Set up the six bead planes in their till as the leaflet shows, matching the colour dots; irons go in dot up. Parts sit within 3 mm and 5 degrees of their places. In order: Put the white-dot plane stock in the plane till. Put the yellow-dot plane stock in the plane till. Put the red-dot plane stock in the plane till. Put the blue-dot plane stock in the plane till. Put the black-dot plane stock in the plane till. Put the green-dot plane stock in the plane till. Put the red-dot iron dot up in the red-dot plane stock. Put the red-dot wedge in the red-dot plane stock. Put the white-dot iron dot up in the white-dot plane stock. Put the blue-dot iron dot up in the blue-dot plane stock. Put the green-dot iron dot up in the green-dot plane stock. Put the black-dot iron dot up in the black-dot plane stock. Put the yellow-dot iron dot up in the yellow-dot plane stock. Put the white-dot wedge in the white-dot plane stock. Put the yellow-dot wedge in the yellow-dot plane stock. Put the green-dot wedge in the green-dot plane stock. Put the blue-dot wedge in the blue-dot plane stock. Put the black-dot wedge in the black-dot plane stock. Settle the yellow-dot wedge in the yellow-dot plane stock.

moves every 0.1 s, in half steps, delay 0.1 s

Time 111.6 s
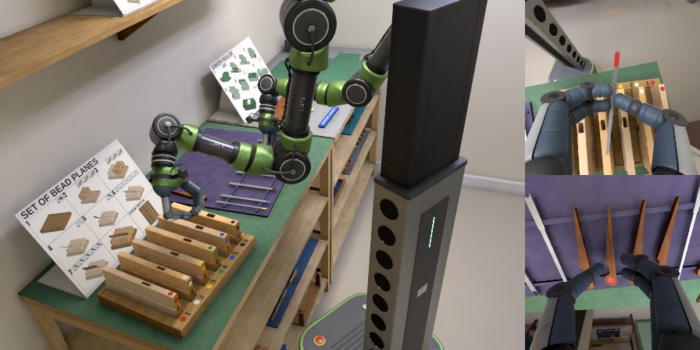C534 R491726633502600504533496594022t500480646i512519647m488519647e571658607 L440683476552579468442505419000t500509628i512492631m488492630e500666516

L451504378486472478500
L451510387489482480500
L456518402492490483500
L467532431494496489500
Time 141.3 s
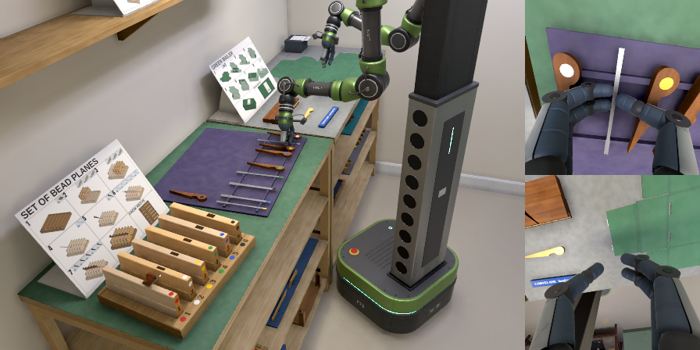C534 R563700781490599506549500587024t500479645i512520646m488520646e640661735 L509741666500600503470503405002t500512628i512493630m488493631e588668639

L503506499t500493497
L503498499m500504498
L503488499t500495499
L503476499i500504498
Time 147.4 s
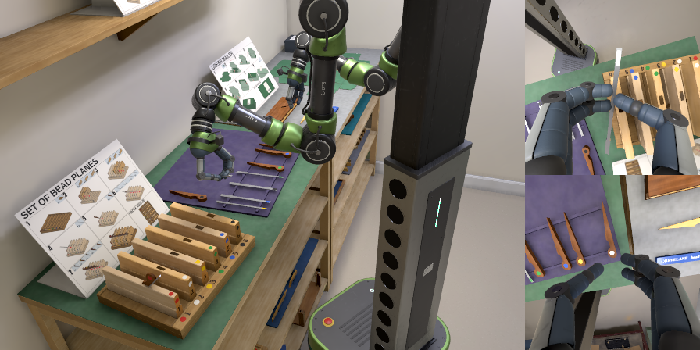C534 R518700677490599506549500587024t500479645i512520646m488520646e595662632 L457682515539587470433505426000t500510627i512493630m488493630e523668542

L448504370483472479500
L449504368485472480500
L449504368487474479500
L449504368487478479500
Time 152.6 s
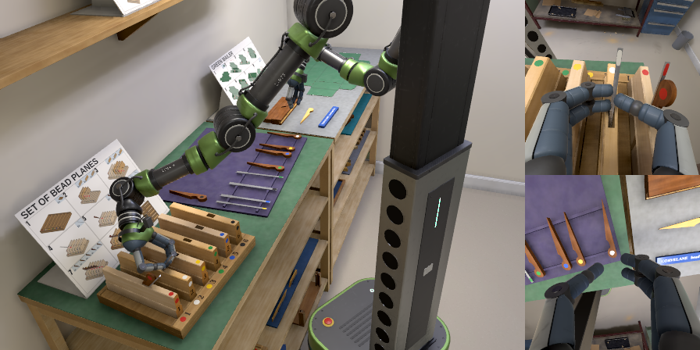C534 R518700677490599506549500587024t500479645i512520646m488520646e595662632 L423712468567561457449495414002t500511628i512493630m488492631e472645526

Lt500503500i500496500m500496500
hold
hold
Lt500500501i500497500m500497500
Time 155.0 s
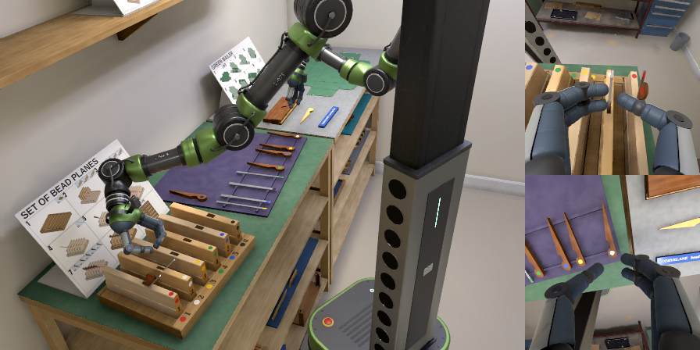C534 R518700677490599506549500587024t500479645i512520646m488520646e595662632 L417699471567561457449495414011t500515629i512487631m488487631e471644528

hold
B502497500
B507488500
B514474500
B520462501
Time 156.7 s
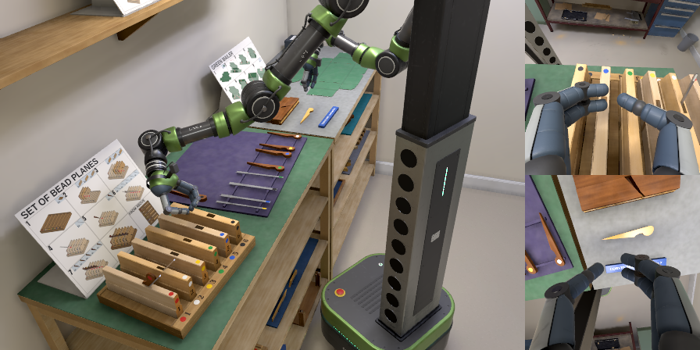C534 R536700715490599506549500587024t500479645i512520646m488520646e613662671 L435699509567561457450495414011t500515629i512487631m488487631e489644567

hold
hold
hold
hold
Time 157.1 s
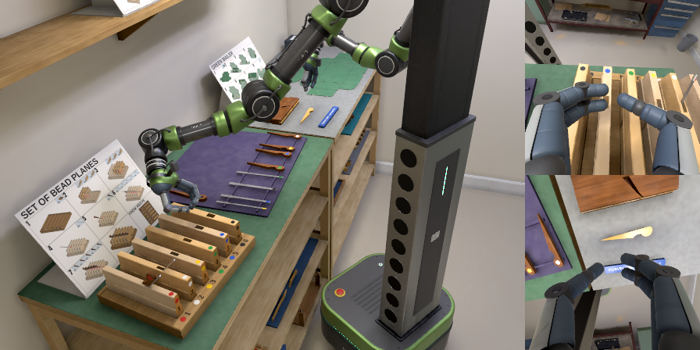C534 R537700717490599506549500587024t500479645i512520646m488520646e613662671 L436699511567560457450495414011t500515629i512487631m488487631e489644567

hold
hold
L522496529507498510500t500502500i500498500m500498500
L544496559513496521500
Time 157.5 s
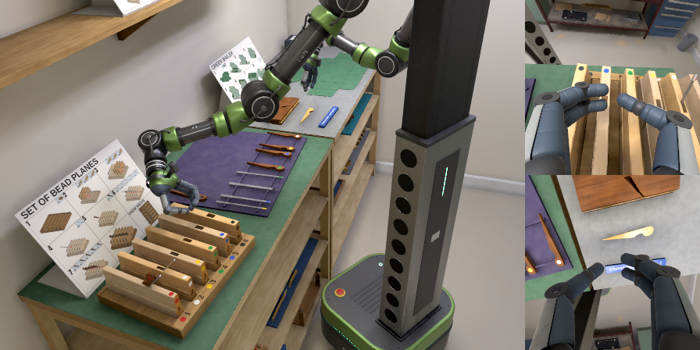C534 R536700716490599506549500587024t500479645i512520646m488520646e613662671 L435699510567561457450495414011t500515629i512487631m488487631e489644567

L567500586519494530500
L577502597521492536500
L582510602523490536500
L579520603523490536500
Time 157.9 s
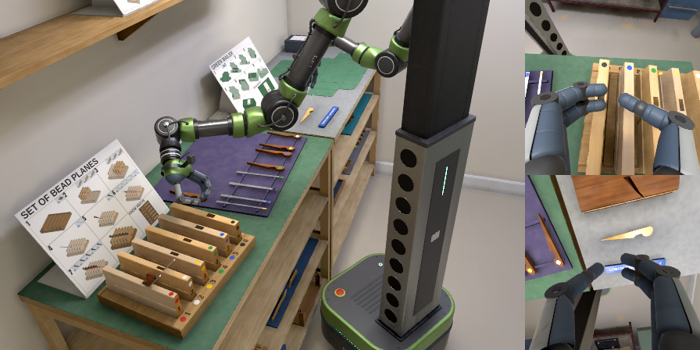C534 R536700716490599506549500587024t500479645i512520646m488520646e613662671 L446700525555577467454496412014t500516629i512485631m488485631e512660574

L578530602523490536500
L576540601522490538500
L574548600524490539500
L573556598522490538500
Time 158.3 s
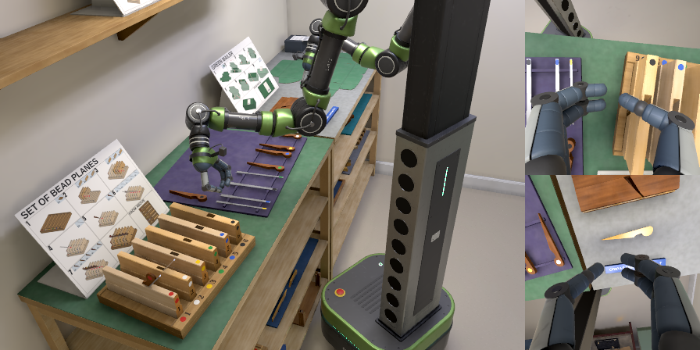C534 R536700716490599506549500587024t500479645i512520646m488520646e613662671 L457705542539590480458497409014t500516629i512485631m488485631e528666578

L570562594522490538500
L567568591521490537500
L563572585520492535500
L557574573519492530500
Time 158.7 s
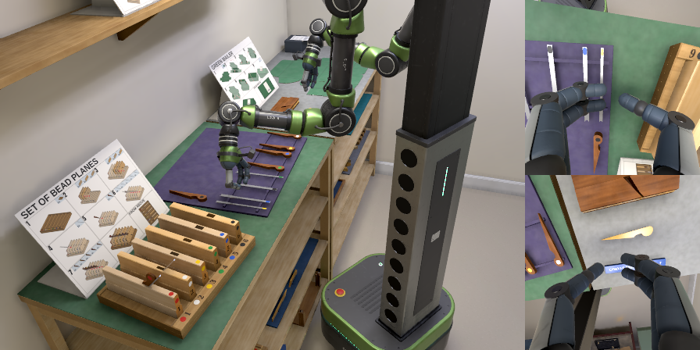C534 R536700716490599506549500587024t500479645i512520646m488520646e613662671 L470717561514599495465500406014t500516629i512485631m488485631e557669580

L542576553514494522500
L526570531509496515500
L511548514
L505524504
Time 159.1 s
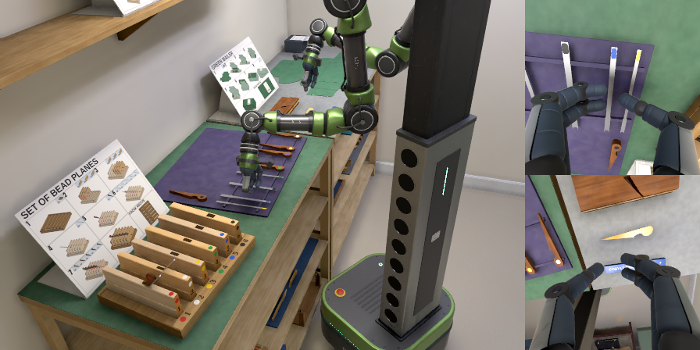C534 R537700716490599506549500587024t500479645i512520646m488520646e613662671 L477729570502600502467503406014t500516629i512485631m488485631e567668579

hold
hold
hold
L501516498
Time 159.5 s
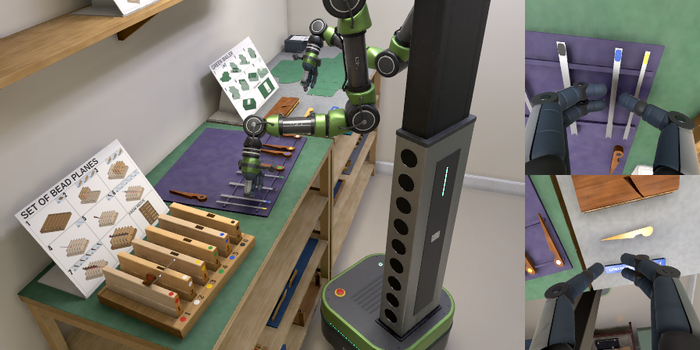C534 R536700716490599506549500587024t500479645i512520646m488520646e613662671 L477732571501600503468503405014t500516629i512485631m488485631e568668579

L501532498
L499540497501502498500
L501536498
L501530498
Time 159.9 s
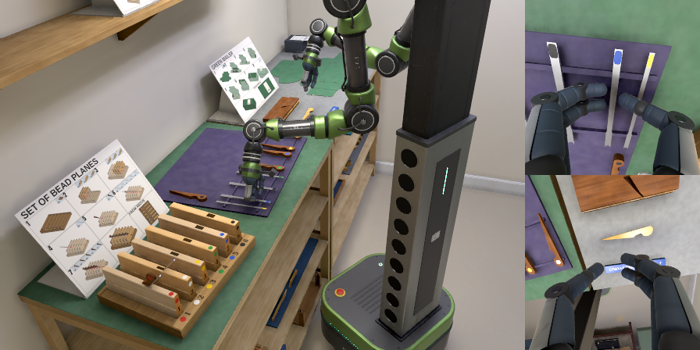C534 R536700716490599506549500587024t500479645i512520646m488520646e613662671 L477738571502600503467504406014t500516629i512485631m488485631e566668579

L503524499
L503514499
hold
L502508501502500501500t500501502
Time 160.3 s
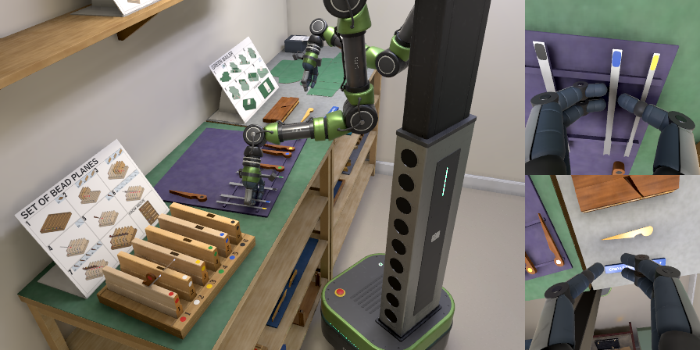C534 R537700716489599506549500587024t500479645i512520646m488520646e613661671 L476741570501600503467503406013t500515628i512485631m488485631e566668580

hold
hold
Lt500498502i500504500m500504500
Lt500497502i500505500m500505500
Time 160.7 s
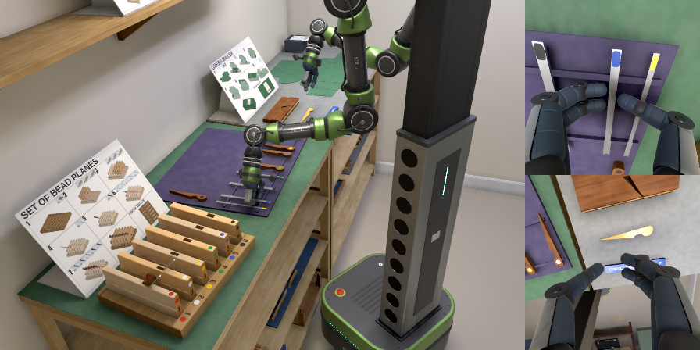C534 R537700716489599506549500587024t500479645i512520646m488520646e613661671 L476741570501600503467503406012t500515628i512485631m488485631e566668580

Li500505500m500505500
Lt500497502i500505500m500505500
Lt500502502i500502500m500501500
Lt500497499i500503498m500503498
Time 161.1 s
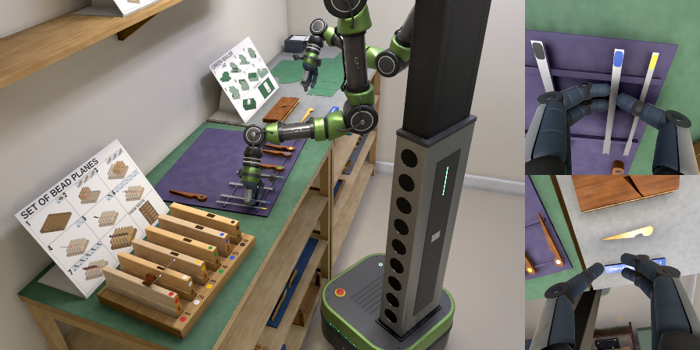C534 R536700716490599506549500587024t500479645i512520646m488520646e613661671 L476741570501600503467503406006t500513628i512490631m488489631e566668580

Lt500493496i500506496m500506496
Lt500489493i500508494m500509494
L504504502i500507495m500508495
L504496500t500491495i500507496m500508496
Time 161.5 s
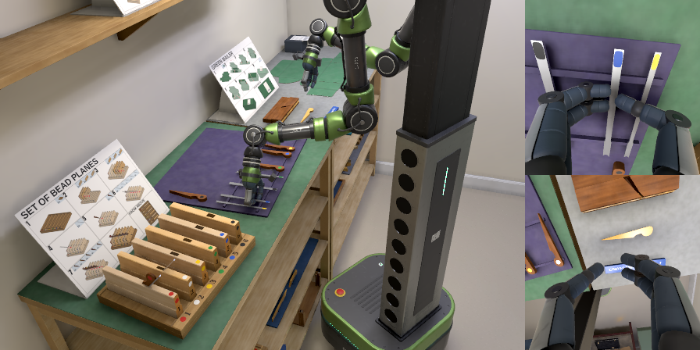C534 R536700716490599506549500587024t500479645i512520646m488520646e613662671 L476741571501600504467504406003t500511626i512491629m488491629e566668580

L504484500t500492496
L503466499
L503448499
L502420495499500497500
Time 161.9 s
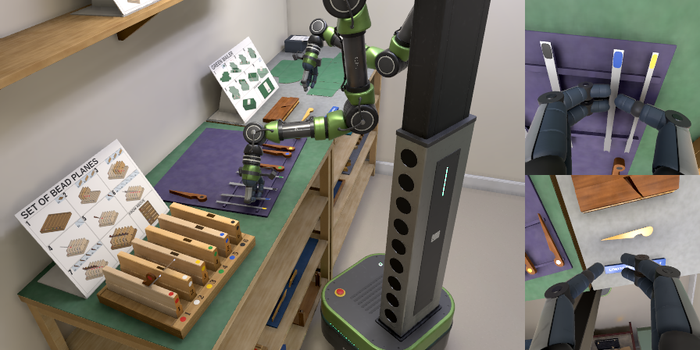C534 R536700716490599506549500587024t500479645i512520646m488520646e613662671 L476737571501600504467504406003t500511626i512491629m488491630e567668580

L502394490497502492500
L504376482494506484500
L502370475493510477500
L502370466491512472500
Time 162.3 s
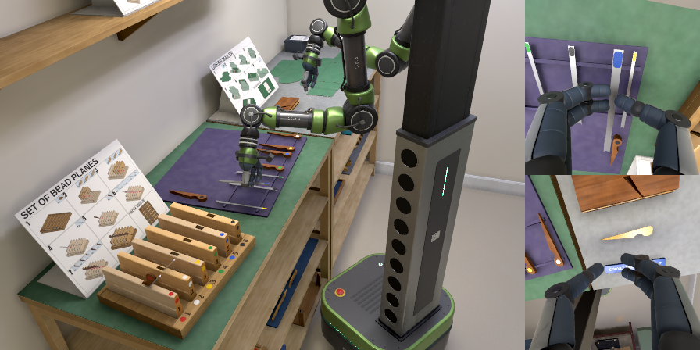C534 R536700716490599506549500587024t500479645i512520646m488520646e613662671 L477716568509600501464504407003t500511626i512491629m488491630e564668580

L500372456490514469500
L497378442487516466500
L492386429485516465500
L482402411481514463500
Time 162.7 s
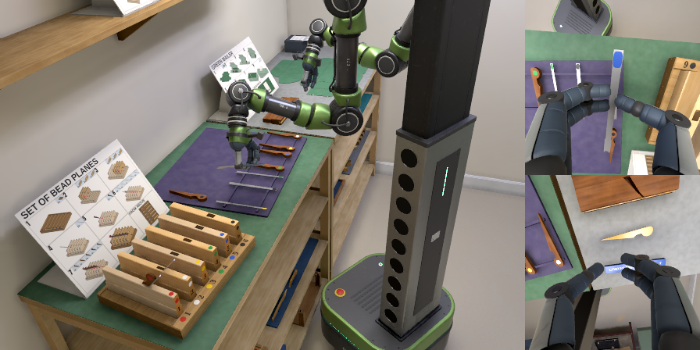C534 R536700716490599506549500587024t500479645i512520646m488520646e613662671 L477695558527596492457505410003t500511626i512491629m488491630e551669580

L473420398481512463500
L465442386481508463500
L462462378482504466500
L457482374481500468500
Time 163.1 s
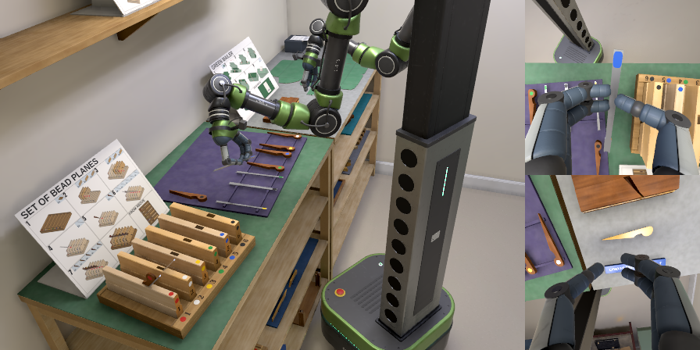C534 R536700716490599506549500587024t500479645i512520646m488520646e613662671 L471683539547586480453505412003t500511626i512491629m488491630e532667578

L453494372483498469500
L452502372484496471500
L452506372484496471500
L455512380485496474500
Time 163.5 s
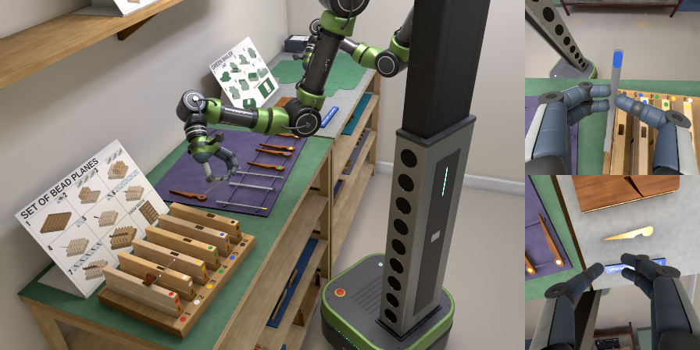C534 R536700716490599506549500587024t500479645i512520646m488520646e613662671 L463683517563573474456506410003t500511626i512491629m488491630e516661570

L459520395488498477500
L471534426491500485500
L483544455
L493536482496502498500
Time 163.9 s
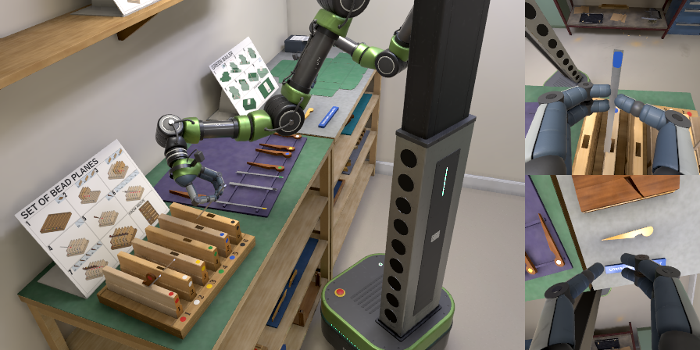C534 R536700716490599506549500587024t500479645i512520646m488520646e613662671 L457688502572564472459506409003t500511626i512491629m488491630e505655563

L501518494
hold
Lt500492497m500509495
hold
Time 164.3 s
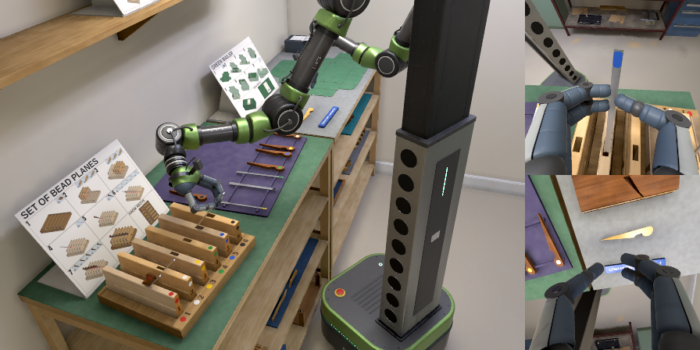C534 R536700716490599506549500587024t500479645i512520646m488520646e613662671 L456690501571563471458505409003t500511626i512491629m488491630e505655563

hold
hold
L507506499502498501500
L511512496503498503500
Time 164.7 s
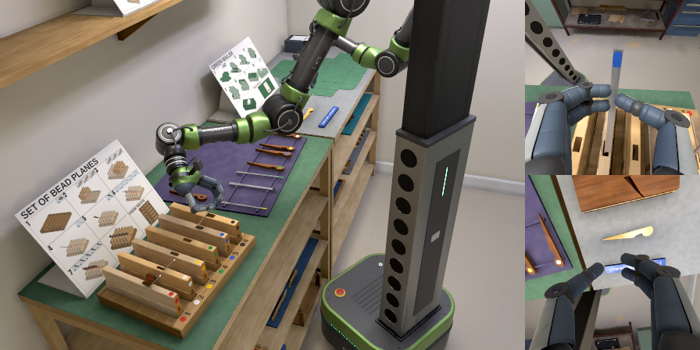C534 R536700716490599506549500587024t500479645i512520646m488520646e613662671 L456690501571564470458505409003t500511628i512491630m488491630e505655563

L513514495503498503500
L513510495
L512506497
hold
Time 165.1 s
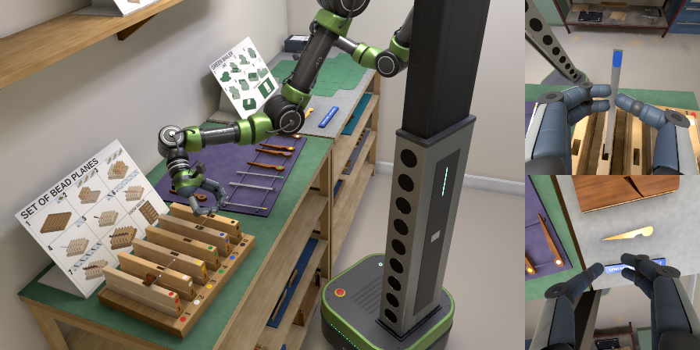C534 R536700716490599506549500587024t500479645i512520646m488520646e613662671 L458693500571565472459506409003t500511628i512490630m488491630e507656563

L508502501
L507500503
hold
L505500502
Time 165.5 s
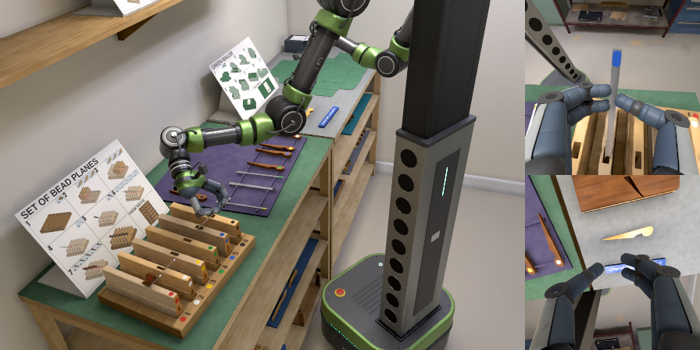C534 R536700716490599506549500587024t500479645i512520646m488520646e613662671 L459693500571565472459506409003t500511628i512490630m488491630e507656563

L503504499
L501506498
hold
hold
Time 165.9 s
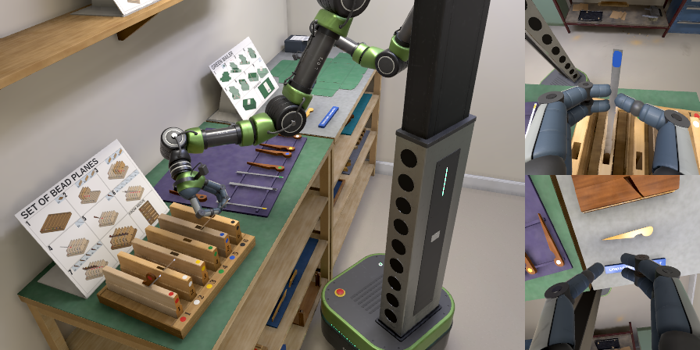C534 R536700716490599506549500587024t500479645i512520646m488520646e613662671 L459694500571565472459506409003t500511628i512490630m488491630e507656563

L503500499
hold
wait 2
L496508505
L485520509
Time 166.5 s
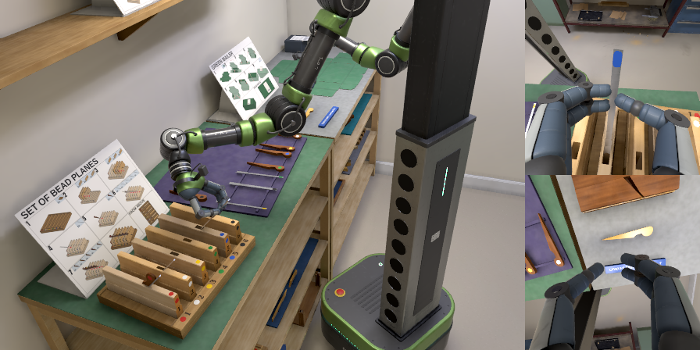C534 R536700716490599506549500587024t500479645i512520646m488520646e613662671 L459695500571565472459506409003t500511628i512490630m488491630e507656563

L476532514
L471540516
L467548520499498502500
L464550521
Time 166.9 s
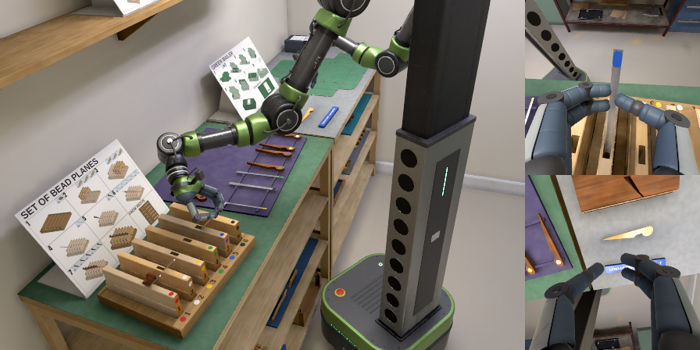C534 R536700716490599506549500587024t500479645i512520646m488520646e613662671 L455700502571565472459506409003t500511628i512490630m488491630e503654563

L467548520
L470542518499500502500
L476536514
L482528512
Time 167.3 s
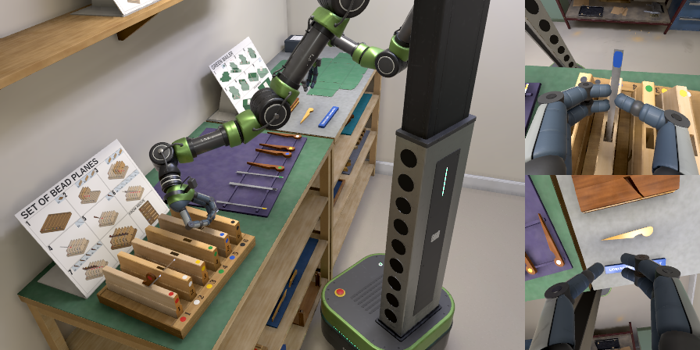C534 R536700716490599506549500587024t500479645i512520646m488520646e613662671 L448709506571565472460505409003t500511628i512491630m488491630e495648563

L490516507
L497506503
L502500501
hold
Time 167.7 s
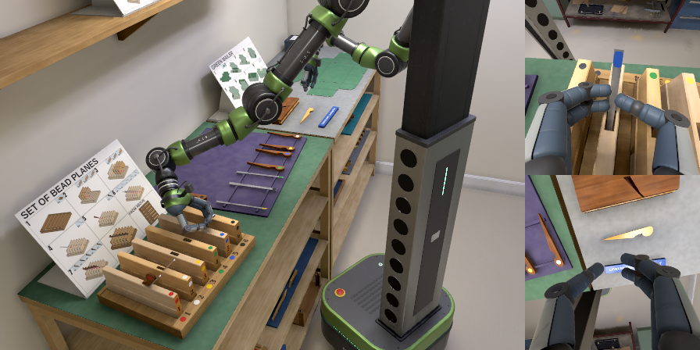C534 R536700716490599506549500587024t500479645i512520646m488520646e613662671 L445713508571565472460505409003t500511628i512491630m488491630e491644562

Lt500491495i500507497
Lt500493496i500505498m500507496
Lt500498499i500502499m500502499
L503498499t500501500i500499500m500499500
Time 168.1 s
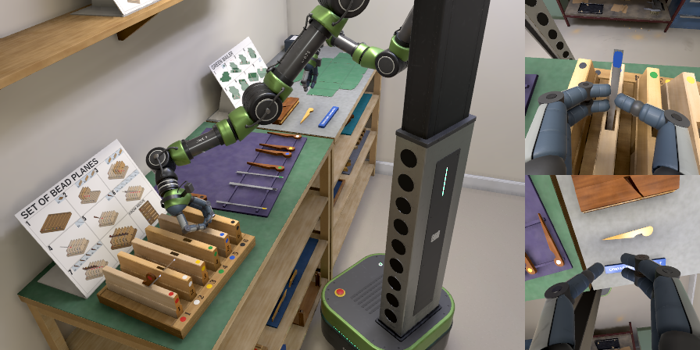C534 R536700716490599506549500587024t500479645i512520646m488520646e613662671 L445713508571565472460505409004t500511628i512490630m488490631e491644562

Lt500502500i500498500m500498500
Lt500503500i500497500m500497500
Li500497499
Lt500502500
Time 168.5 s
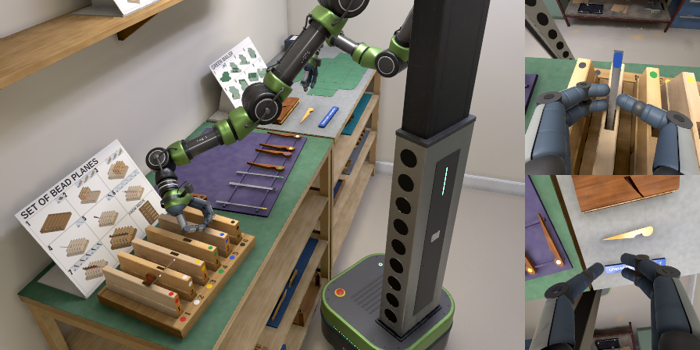C534 R536700716490599506549500587024t500479645i512520646m488520646e613662671 L445713508571565472460505409009t500514628i512488630m488488631e490644562

Li500498500m500497500
Lt500501501
Li500498501
hold
Lt500501501
L502492501
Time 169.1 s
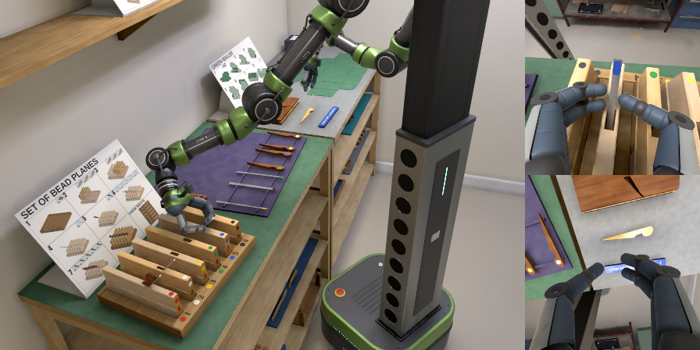C534 R536700716490599506549500587024t500479645i512520646m488520646e613662671 L445713508571565472460505409014t500516629i512485631m488485631e491644562

L490468507
L479440517m500501500
L483426538502498505500t500498499i500502499m500502499
L498432560504498511500t500499500i500501500m500501500
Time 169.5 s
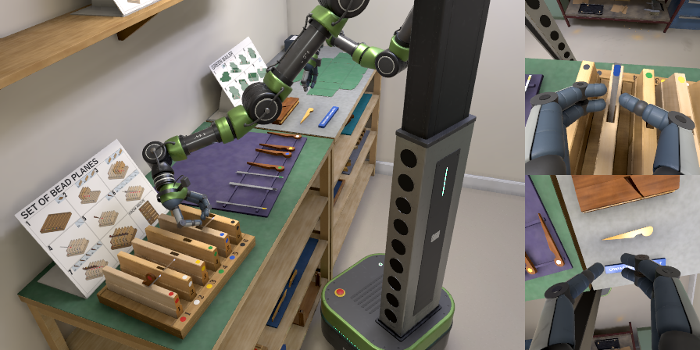C534 R536700716490599506549500587024t500479645i512520646m488520646e613662671 L442705510570566473460505409014t500516629i512485630m488485631e491645564

L522456580508498517500
L542480593508496521500
L557498604511496525500
L563508611510496526500
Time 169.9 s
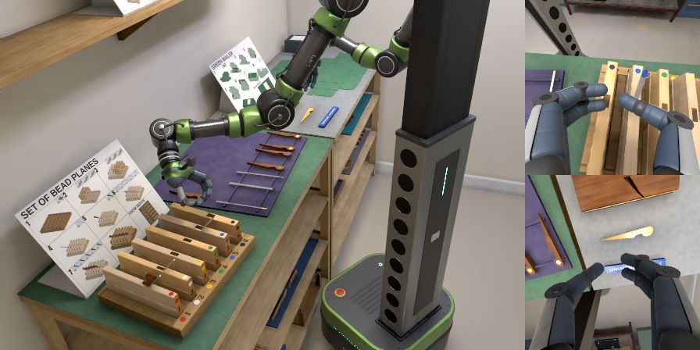C534 R536700716490599506549500587024t500479645i512520646m488520646e613662671 L447700526561575477461504408013t500516629i512485630m488486631e505656571

L566514614512496527500
L565520616512494527500
L566526614513494525500
L566532614513494525500
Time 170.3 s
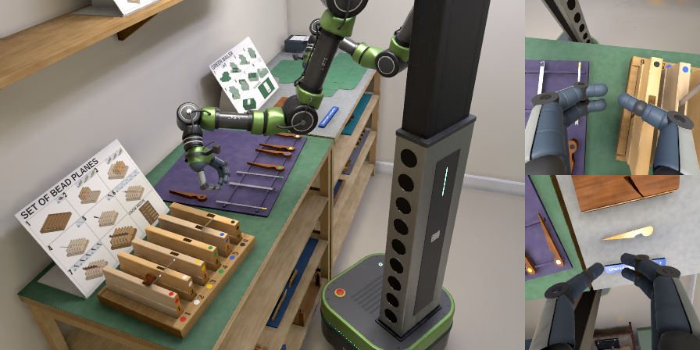C534 R536700716490599506549500587024t500479645i512520646m488520646e613662671 L457703547548586483462503408013t500516629i512485631m488486631e523665578

L566536614512496527500
L565538611510496526500
L565540611510496526500
L565540611510496526500
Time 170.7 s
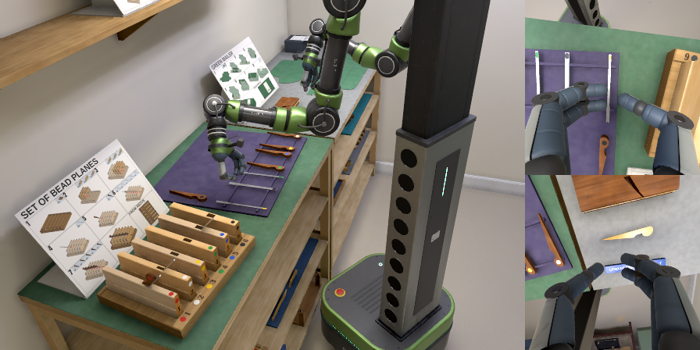C534 R536700716490599506549500587024t500479645i512520646m488520646e613662671 L468710567533594490463503407013t500516629i512485631m488486631e541668581

L565540611512496527500
L565540611512496527500
L563542611512494527500
L564544609513494525500
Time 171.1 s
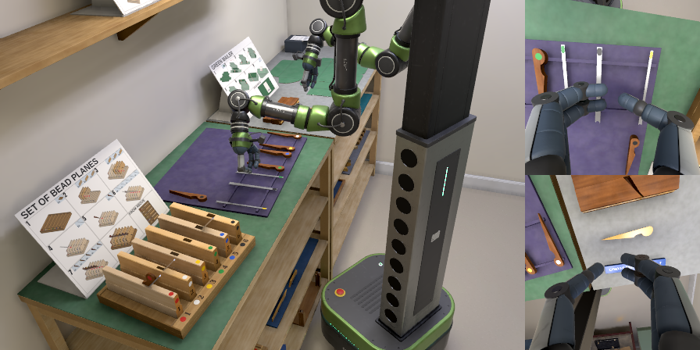C534 R536700716490599506549500587024t500479645i512520646m488520646e613662671 L477716584519598495465502407013t500516629i512485631m488486631e554669580

L561546605513496525500
L555552594512496523500
L541560571508498517500
L525564542507498510500
